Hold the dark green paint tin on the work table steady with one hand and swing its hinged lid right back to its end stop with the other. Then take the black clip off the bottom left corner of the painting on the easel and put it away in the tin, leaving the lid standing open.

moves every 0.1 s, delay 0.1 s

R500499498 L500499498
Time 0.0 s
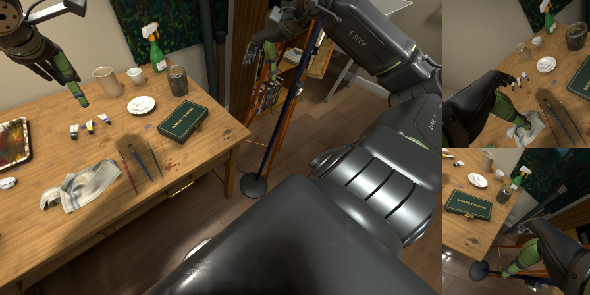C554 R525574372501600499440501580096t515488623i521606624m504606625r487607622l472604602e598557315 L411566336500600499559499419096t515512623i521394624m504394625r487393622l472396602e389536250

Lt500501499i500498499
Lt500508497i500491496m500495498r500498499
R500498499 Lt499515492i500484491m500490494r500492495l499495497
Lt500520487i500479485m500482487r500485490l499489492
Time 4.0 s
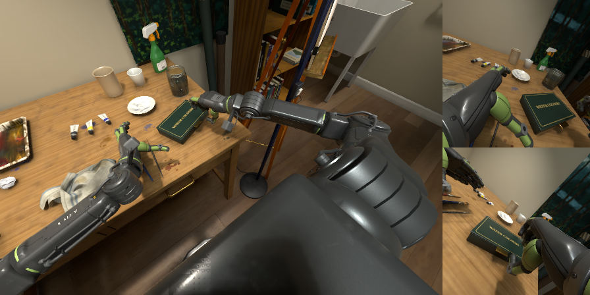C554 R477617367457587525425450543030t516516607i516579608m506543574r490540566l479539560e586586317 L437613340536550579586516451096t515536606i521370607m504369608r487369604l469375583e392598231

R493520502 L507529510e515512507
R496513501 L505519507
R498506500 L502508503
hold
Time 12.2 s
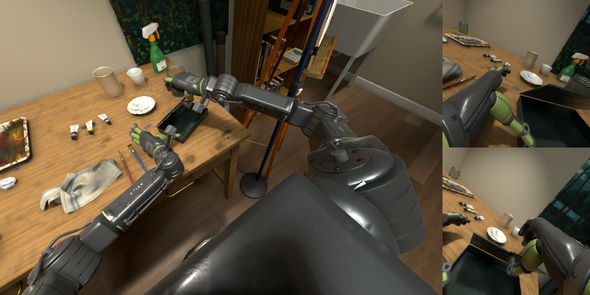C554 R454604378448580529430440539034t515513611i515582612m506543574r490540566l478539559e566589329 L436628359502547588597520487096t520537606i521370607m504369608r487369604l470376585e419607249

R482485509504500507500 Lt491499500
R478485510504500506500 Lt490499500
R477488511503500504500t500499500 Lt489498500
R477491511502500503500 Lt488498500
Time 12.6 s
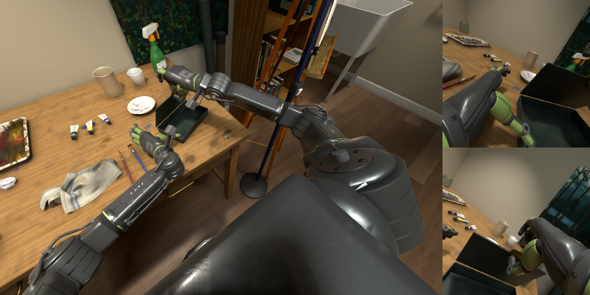C554 R447599381441574533436432536034t515513611i515582612m506543574r490540566l478539559e559592330 L436628359502547588597519487096t520537606i521370607m504369608r487369604l470376585e419607249

R477494511 L498503498
R480498510e481492509 Lt488498500
R483499508e484492508
R487500506e487496504
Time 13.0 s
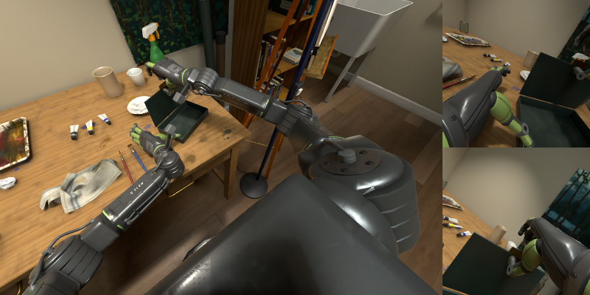C554 R436596387438571534438429534035t515512611i515582612m506543574r490540566l478539559e550590334 L437627359503547588597519487096t517537606i521370607m504369608r487369604l470376585e419607249

R490500504e490498502 Lt488498501
R494499502e494498501
R496499501e496499501
Re498500500 Lt488498500
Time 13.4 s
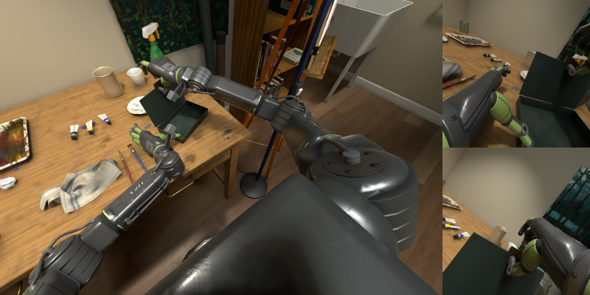C554 R432596389438571534438429534035t515512611i515582612m506543574r490540566l478539559e545589335 L437627359503547588597519487096t516537606i521370607m504369608r487369604l470376585e419607249

R499500499
Lt487498500
hold
hold
R497499500 Lt487498500
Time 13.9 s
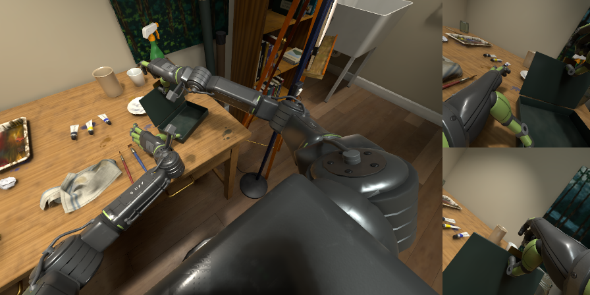C554 R432597390438571534438429534035t515512611i515582612m506543574r490540566l478539559e545589335 L437627359503547588597519487096t516536606i521370607m504369608r487369604l470376585e419607249

R496500501
R497500500
Lt486498500
R499499499t500501500
hold
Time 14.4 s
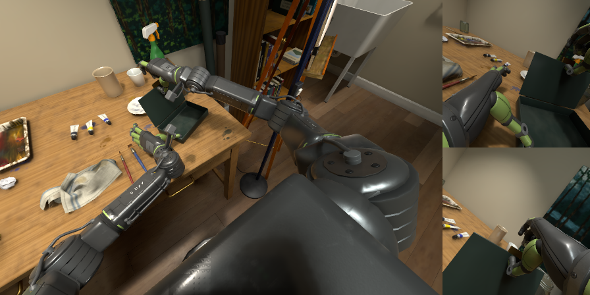C554 R431597390438571534438429534035t515512611i515582612m506543574r490540566l478539559e543589335 L437627359503547588597518487096t516536606i521370607m504369608r487369604l470376585e419607249

R500499498
R503498497
R508497494 L498504497t486498499
R516494489 L498501497
R522492486 L498496498
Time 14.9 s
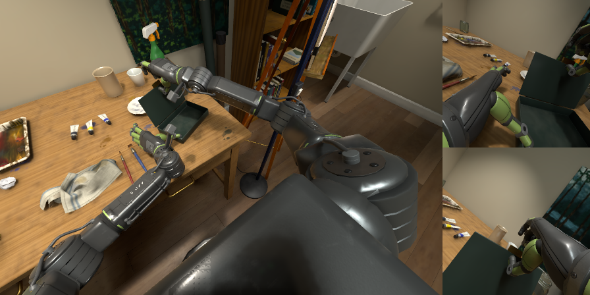C554 R432596389438571534438429534035t515513611i515582612m506543574r490540566l478539559e546589335 L437627359503547588597518487096t515536606i521370607m504369608r487369604l470376585e419607249

R525492484 L499488499
R525491484499500501500 L498481497
R522489486493501503500 L496477489t497499500e487495497
R517487487485501506500 L494478480t509501501e481497491
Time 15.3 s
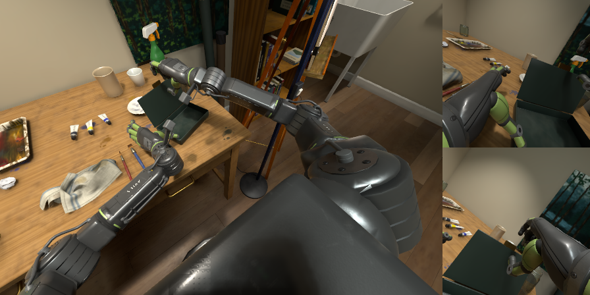C554 R444593383438571533439429536035t515513611i515582612m506543574r490540566l478539559e557590332 L436622358502548588597520487096t502535605i521370607m504369608r487369604l470376585e418606249

R514486487475502510500 L491482472t512502501
R514484487467503513500 L488484467
R514481488461505516500 L488485465t505501500
R515480489457506517500t500497505i500505508 L488486466e480500478
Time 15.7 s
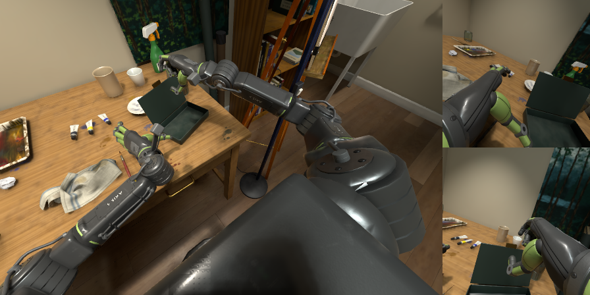C554 R450586377427568508452441565035t515513611i515582612m506543574r490540566l478539559e564589330 L432614346502547588597521487096t514536606i521370607m504369608r487369604l470376585e409606243

R515480491456506516500t500490512i500516513 L489488470e481498481
R516479493455506515500t500478512i501519510 L491490474e485498483
R517480495455508514500t500480507 L494493481
R518480497455509513500t501487500i501508499 L496495488
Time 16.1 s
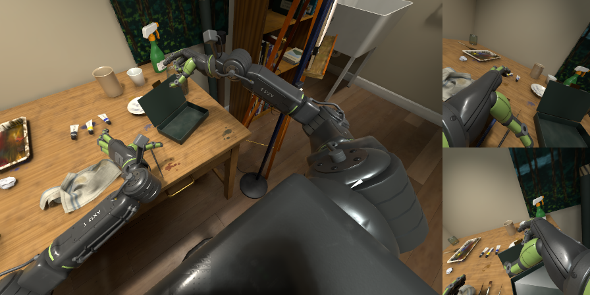C554 R456577373413543478470487594061t515496624i515601624m506543574r490540566l478539559e568589328 L428610334502547588597521486096t515536606i521370607m504369608r487369604l470376585e401606234

R518482499455510513500t500495499i500504499 L498497494
R519483501455511513500
R519485503456513512500
R520486504456514512500
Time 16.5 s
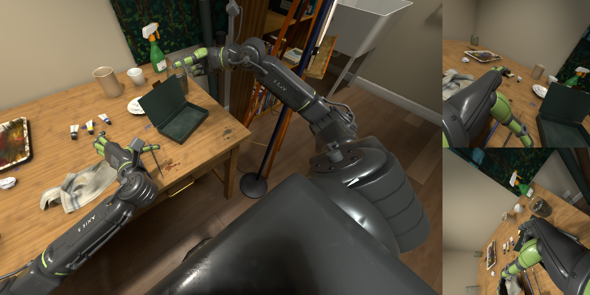C554 R464569373403509476482545587072t515488623i515606623m506543574r490540566l478539559e572588326 L427609332502547588597521486096t515536606i521370607m504369608r487369604l470376585e400606231

R521489504456515513500
R523491505457516514500
R524494506457518514500
R525496505458518515500
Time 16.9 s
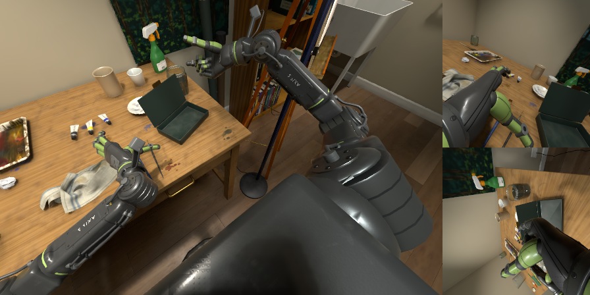C554 R472564376401484499486584553072t515488623i515606623m506543574r490540566l478539559e577587324 L427609332502547588597521486096t515536606i521370607m504369608r487369604l470376585e400606231

R526498505458519516500
R527500504458519516500
R528502502458519517500
R529504501458520518500
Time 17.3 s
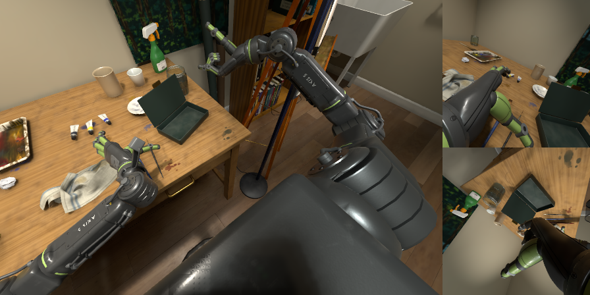C554 R486563381414475545469595494072t515488623i515606623m506543574r490540566l478539559e584585320 L427609332502547588597521486096t515536606i521370607m504369608r487369604l470376585e399606231

R528506499458520519500
R528507498458520520500
R528508496458520521500
R527508494459519521500
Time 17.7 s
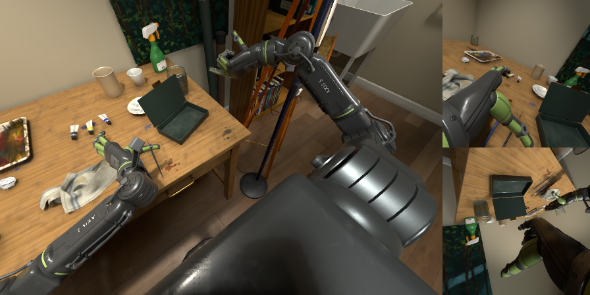C554 R499567382438494578438564456072t515488623i515606623m506543574r490540566l478539559e589588313 L427609332502547588597521486096t515536606i521370607m504369608r487369604l470376585e399606232

R526508492460519522500
R525508491459519523500
R523507489459518524500
R521506488461517525500
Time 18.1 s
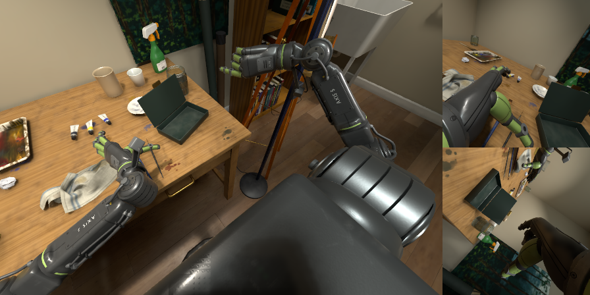C554 R510572380457524587414517453072t515488623i515606623m506543574r490540566l478539559e590595305 L427609332502547588597521486096t515536606i521370607m504369608r487369604l470376585e399606232

R518505488464515523500
R514503489468513521500
R509501492475510516500
R505500494482507512500
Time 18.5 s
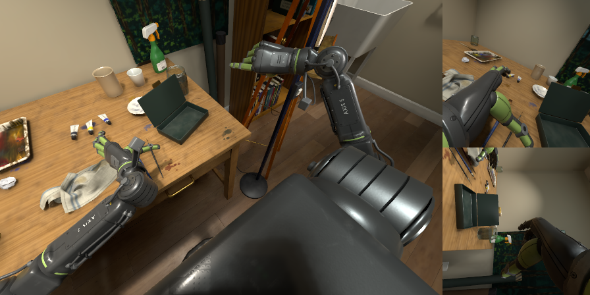C554 R518575375462554575408466478072t515488623i515606623m506543574r490540566l478539559e589602299 L427609332502547588597521486096t515536606i521370607m504369608r487369604l470376585e399606232

R502499497491503506500
hold
hold
hold
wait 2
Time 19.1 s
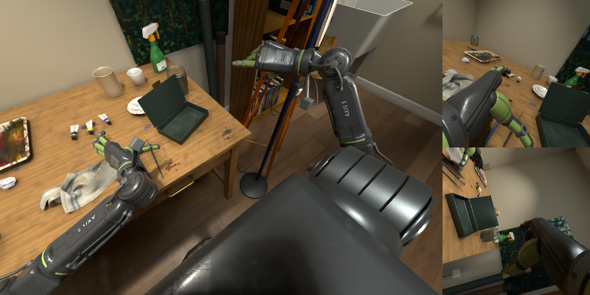C554 R519576374460562568412454490072t515488623i515606623m506543574r490540566l478539559e589603297 L427609332502547588597521487096t515536606i521370607m504369608r487369604l470376585e399606232

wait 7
R507499497502500499500
R517498495504499497500
R531498493507498495500
R542498493510498493500
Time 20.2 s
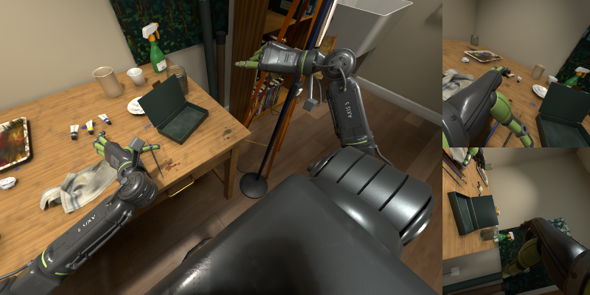C554 R522576373461561569411455489072t515488623i515606623m506543574r490540566l478539559e590603295 L427609332502547588597521486096t515536606i521370607m504369608r487369604l470376585e399606232

R548498496510498492500
R550497502510498492500
R550497509510498492500
R549497515511498492500
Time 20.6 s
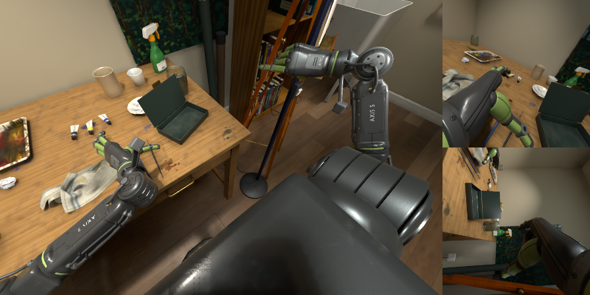C554 R543575373465554576407468480072t515488623i515606623m506543574r490540566l478539559e591605290 L427609332502547588597521486096t515536606i521370607m504369608r487369604l470376585e399606232

R548497519511498492500
R547497521510498492500
R546497523510498492500
R546496524510499493500
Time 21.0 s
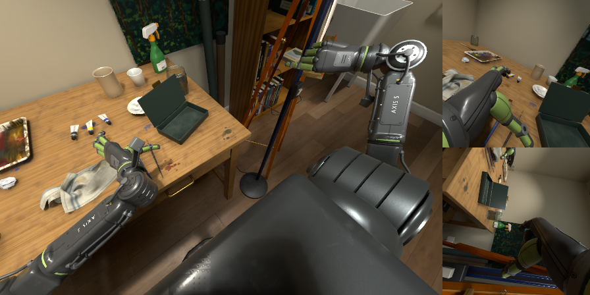C554 R561574379467546582406480473072t515488623i515606623m506543574r490540566l478539559e594600294 L427609332502547588597521486096t515536606i521370607m504369608r487369604l470376585e399606232

R545496523509499493500
R544497523509499493500
R541497521509499493500
R535497518507499494500
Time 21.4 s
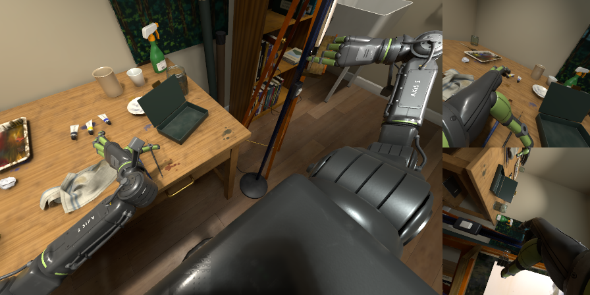C554 R584573391469536588405496468072t515488623i515606623m506543574r490540566l478539559e597590300 L427609332502547588597521487096t515536606i521370607m504369608r487369604l470376585e399606231

R525497513505500496500
R515498508503500497500
R507499504
hold
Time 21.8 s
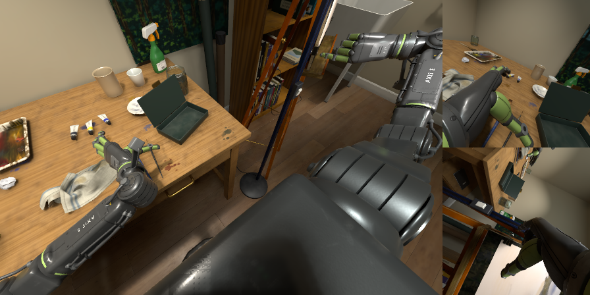C554 R595572397469531590406503467072t515488623i515606623m506543574r490540566l478539559e599581305 L426609332502547588597521487096t515536606i521370607m504369608r487369604l470376585e399606231

hold
hold
hold
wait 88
R497497501501501500500
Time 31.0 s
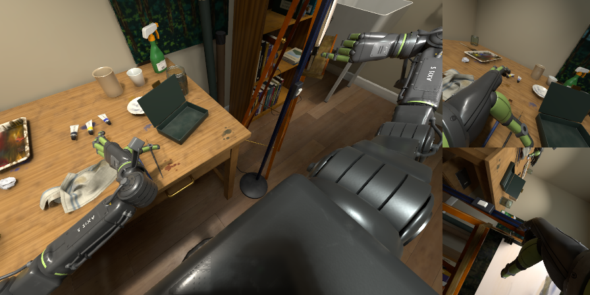C554 R596572398470531590406505467072t515488623i515606623m506543574r490540566l478539559e599580306 L426609332502547588597521487096t515536606i521370607m504369608r487369604l470376585e399606231

R493496505501503500500
R488494511500504500500
R484492515500505499500
R483493516501506499500
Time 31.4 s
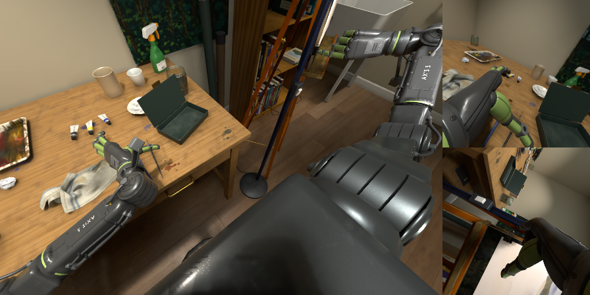C554 R594571401473531591405505470072t515488623i515606623m506543574r490540566l478539559e598581306 L426609332502547588597521487096t515536606i521370607m504369608r487369604l470376585e399606231

R485497514501507500500
R487500512500505500500
R489501509500502500500
R492503504501501500500
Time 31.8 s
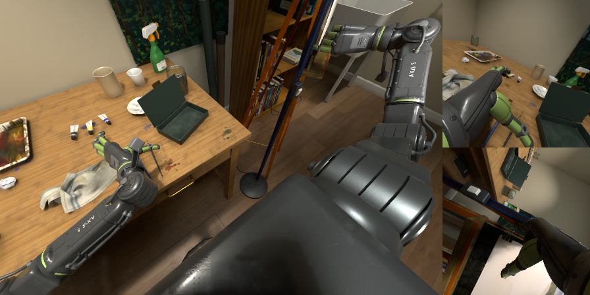C554 R587570408482531593402506479072t515488623i515606623m506543574r490540566l478539559e597581307 L426609332502547588597521487096t515536606i521370607m504369608r487369604l470376585e399606231

R496506500
R498508498
R499508497500501500500
R500508494500505500500e497516493
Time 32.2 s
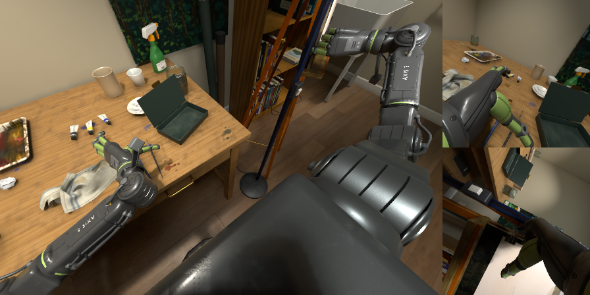C554 R586573409482530594402506480071t515488623i515604624m506543574r490540566l478539559e597583307 L426609332502547588597521487096t515536606i521370607m504369608r487369604l470376585e399606231

R501506491500511499500i501503499e496523486
R502503489501516499500e498525480
R502500488501518499500i501504498
R501500488501519499500i501504498
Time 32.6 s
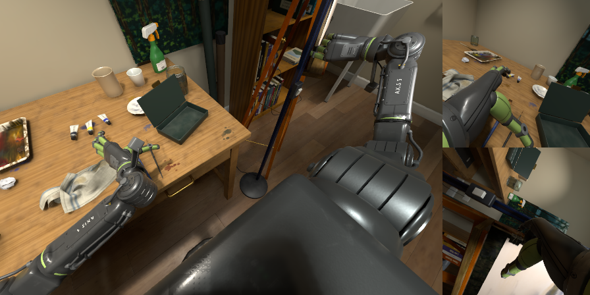C554 R588576406499529596400506497071t515488623i515604624m506543574r490540566l478539559e596591301 L426609332502547588597521487096t515536606i521370607m504369608r487369604l470376585e399606231

R501498488502519499500
R500498488502518500500i501503499
R499498489501518500500i501501500
R499498489501518499500i500498501
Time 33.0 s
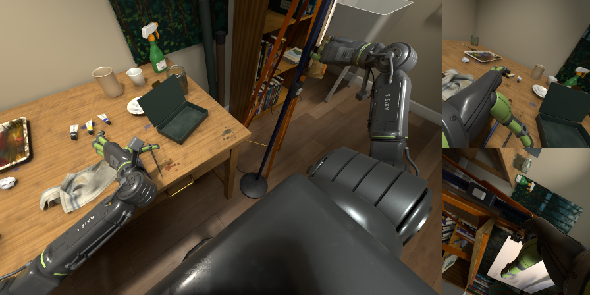C554 R590575402526527593403507525071t515488623i516605623m506543574r490540566l478539559e595598293 L426609332502547588597521487096t515536606i521370607m504369608r487369604l470376585e399606231

R500498489501517499500i500495502
R502498491501514500500i500493502
R504498492501510500500i500491503 L500499499
R507498493501506500500i500490503
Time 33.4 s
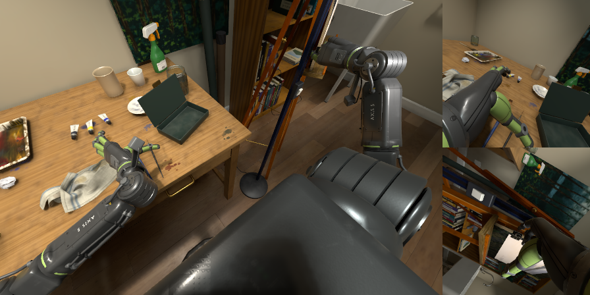C554 R591575398546526585411507546072t515488623i516605623m506543574r490540566l478539559e594602289 L427609332502547588597521486096t515536606i521370607m504369608r487369604l470376585e399606232

R508498494i499489503
R510498495i499487503
R509499495i499488503
hold
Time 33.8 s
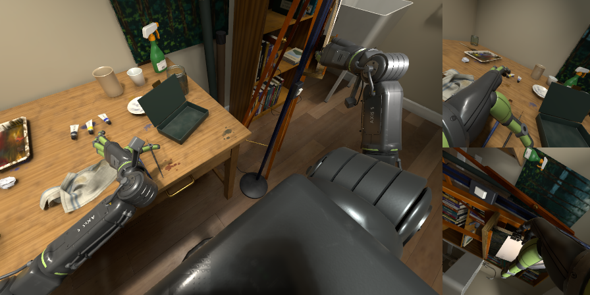C554 R593575396549525584413507549068t515488623i516598625m506543574r490540566l478539559e593604288 L427609332502547588597521486096t515536606i521370607m504369608r487369604l470376585e399606232

R502498498
hold
Ri500494501
R502499499i500495501
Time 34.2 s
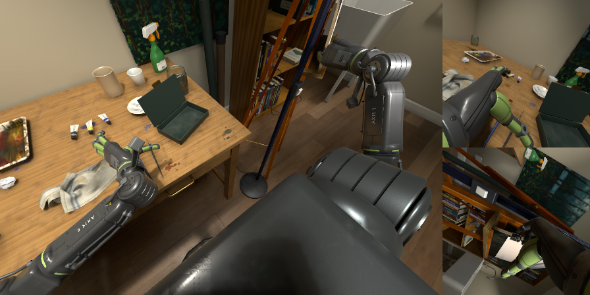C554 R594575396549526584413507548068t515488623i515598626m506543574r490540566l478539559e594604287 L427609332502547588597521487096t515536606i521370607m504369608r487369604l470376585e399606232

hold
Ri500496501
hold
Ri500496501
R502498499499500499500t500505501
R501497502497498496500i500499500 L500499499
R499496504495496493500t500507501i500501500
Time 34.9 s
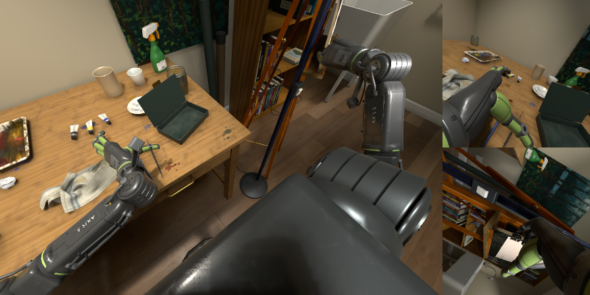C554 R594575396548526584413508548065t515490624i515599626m506543574r490540566l478539559e594604287 L427609332502547588597521487096t515536606i521370607m504369608r487369604l470376585e399606232

R498497504496496494500t500509502i500493501m500500499r500500499
R497498502t500518503i500482502m500500497r500500497l501500498
R496498500t500516502i500482502
R497498499500499500500t500512501i500486501m500500497r500500497l501500497
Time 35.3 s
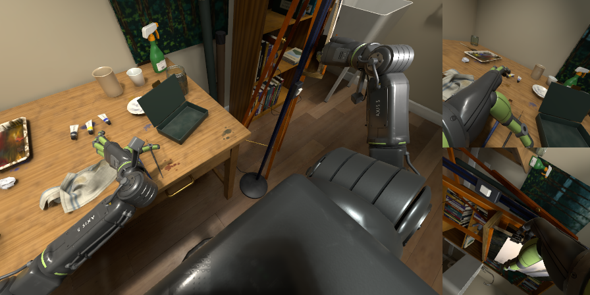C554 R593575398546527584411516544047t515505626i515591627m506543572r490540564l479539558e596600289 L427609332502547588597521487096t515536606i521370607m504369608r487369604l470376585e399606232

R498498499t500508500i501488500m500500497r500500497
R498498499500499500500t500507500i501488500m500500497l500500498
R497497498t500507499i501488499m500500497r500501498l500501498
R497498498t501507499i501487499m500500497r500501498
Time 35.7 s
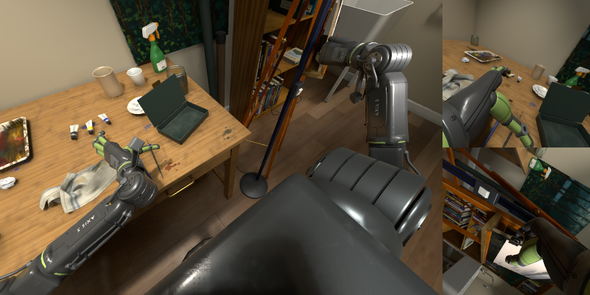C554 R591575398545527585411516542032t515516627i515583627m506543569r490540561l479540555e596599289 L427609332502547588597521486096t515536606i521370607m504369608r487369604l470376585e399606231

R498498498t501507498i501486498m500501498l500501498
R498498498501501500500t499491498i499503498m500500506r499501504l500499505
R498498498i499505498m500499507r500500506
R497499498t499495499i499501498m500500506
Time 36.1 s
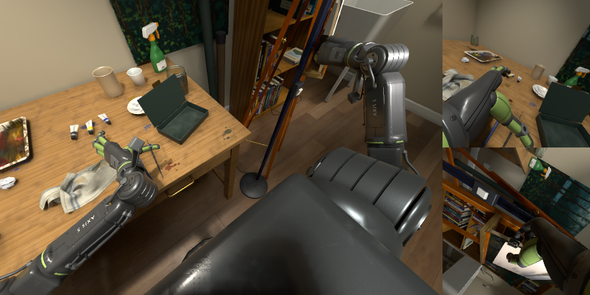C554 R590575398546526585411516543029t515517625i515580626m506543570r490541562l479540557e596599290 L427609332502547588597521486096t515536606i521370607m504369608r487369604l470376585e399606231

R496499499t500499500i500500499r500500502
R496499500t500503500i500496500r500500501
R496499500500501500500t501508500i501494501
R496499500t500501500i500499501
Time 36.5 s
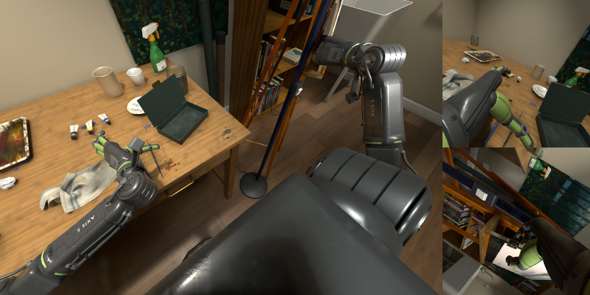C554 R589575398546526585411516543033t515514624i515580625m506544574r490541566l479539559e595600290 L427608332502547588597521487096t515536606i521370607m504369608r487369604l470376585e399606232

Rt501508499i501492499m500500499r500500499l500500499
Rt500497500i500501500m500500501r499500500l501500500
Rm500500501
Rr500500501l500500501
